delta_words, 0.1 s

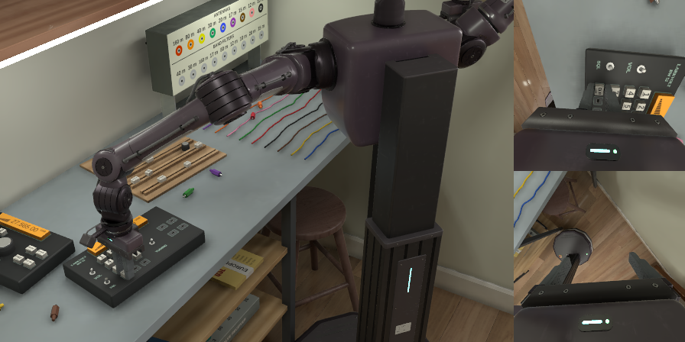R 586 708 1843, 0 100 0, 95 0 31, 110. L -332 982 1138, -1 100 -1, -77 0 64, 20. Base. Camera 1038, -1 53 85, 100 3 0

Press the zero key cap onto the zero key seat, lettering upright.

R right 0 tipaway 0 L right 0 B500500500
